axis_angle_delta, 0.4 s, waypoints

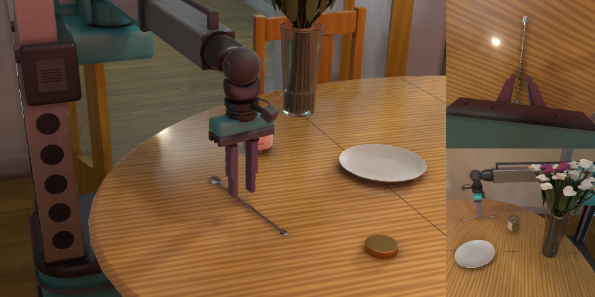R 172 -824 37, 0 0 -100, -98 -19 0, 31. Camera -240 -1959 686, 28 86 -42, 95 -31 -1

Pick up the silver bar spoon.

position: 0.0 0.1 -2.7; rotation: 0.01 0.03 1.00 3.1; gripper: 1.8
